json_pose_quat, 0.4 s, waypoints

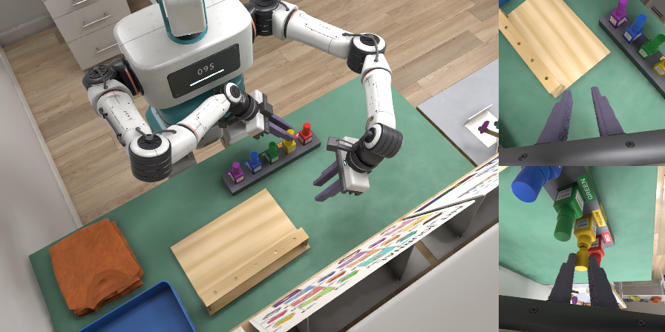R 302 169 126, 32 59 -74, -87 49 0, 20. L 527 113 196, -20 -36 -91, -87 49 0, 33. Base. Camera 836 -251 1178, -42 22 -88, 51 86 -3
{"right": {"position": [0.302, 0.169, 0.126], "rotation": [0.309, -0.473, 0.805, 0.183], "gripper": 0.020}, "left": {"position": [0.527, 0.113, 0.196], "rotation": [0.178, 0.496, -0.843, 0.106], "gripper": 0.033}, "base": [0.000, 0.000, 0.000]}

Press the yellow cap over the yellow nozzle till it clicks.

{"right": {"position": [0.302, 0.169, 0.112], "gripper": 0.000}}
